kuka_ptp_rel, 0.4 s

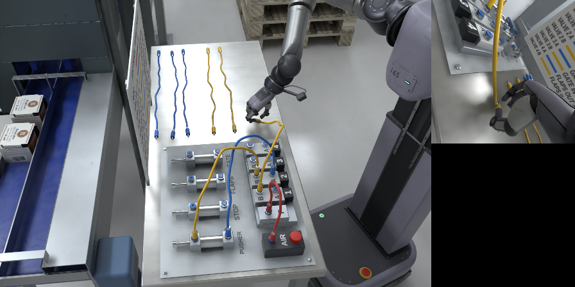R joints 45 85 99 131 22 49 -113, 390 -245 16, 0 -9 -100, 100 7 0, 9, tips 15 24 90, 15 54 91, 5 36 62, -8 34 55. Torso joints 845. Base. Camera 897 544 893, -29 -62 -73, -91 42 -1

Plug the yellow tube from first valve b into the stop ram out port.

PTP_REL {A1 -0.13, A2 -0.51, A3 -0.66, A4 -0.74, A5 -0.95, A6 -0.41, A7 0.60}
GRIP(11.1)
